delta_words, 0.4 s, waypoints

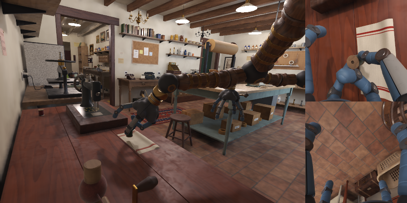R 535 310 1070, 0 100 0, -81 0 -59, 195, tips 0 -110 179, 109 0 179, 0 109 179, -109 0 179. L -89 297 695, -55 81 19, 32 0 95, 24, tips 0 19 179, 97 0 179, 0 -25 181, 26 0 113. Camera 362, 1 22 98, 100 -5 0

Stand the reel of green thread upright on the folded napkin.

R left 1 tipaway 0m500500500 L right 17 down 28 away 2 tipaway 0 close 14t500491495i501500500m501514493r500500500
